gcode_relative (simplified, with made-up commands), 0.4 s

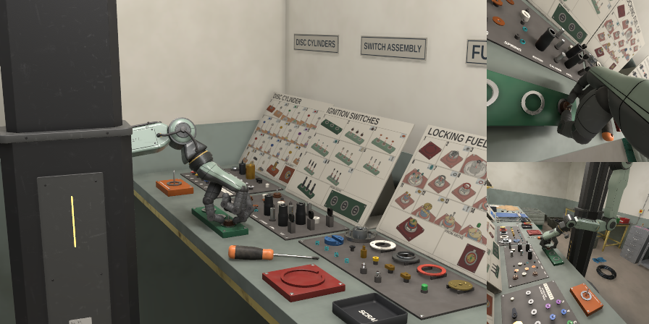R 8 -390 840, -20 9 -98, -37 -93 -1, 10, tips 23 36 129, 24 74 131, 8 54 76, -14 51 67. Base. Camera -1456 63 1347, 92 -31 -22, -32 -95 -1

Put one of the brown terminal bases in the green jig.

G91 G1 X0.0 Y0.0 Z0.0 A0.0 B0.0 C0.0 S11.0
M100 (thumb) -0.1 -6.0 2.5
M100 (index) -1.1 7.8 3.1
